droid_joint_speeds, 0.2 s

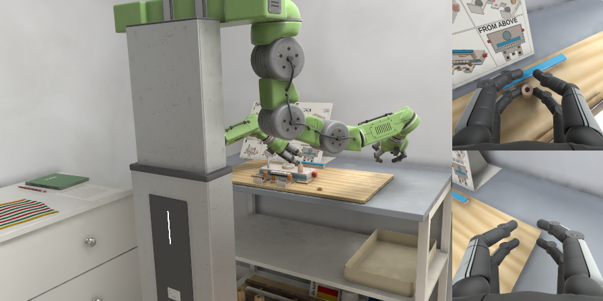R joints 29 3 54 42 69 -87 53, 665 -334 99, 67 39 -64, 50 -87 0, 31, tips 18 -24 147, 18 23 147, -18 23 146, -18 -23 147. L joints -7 -11 54 53 39 -60 76, 664 47 55, 66 -39 -64, -51 -86 0, 15, tips 19 16 147, 18 -15 146, -18 -17 147, -18 16 147. Torso joints 691. Base. Camera -973 -782 485, 79 58 -21, 58 -81 -5

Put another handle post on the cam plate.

[0.00, -0.01, 0.00, 0.00, 0.00, 0.00, 0.00, 0.76, 0.000, 0.000, 0.000, 0.000, 0.000, 0.000, 0.000, 0.000, 0.000, 0.000, 0.000, 0.000, 0.09, -0.29, 0.29, 0.26, 0.32, -0.43, -0.10, 0.88, 0.000, 0.000, 0.000, 0.000, 0.000, 0.000, 0.000, 0.000, 0.000, 0.000, -0.006, -0.003, 0.000, 0.000, 0.000, 0.00]
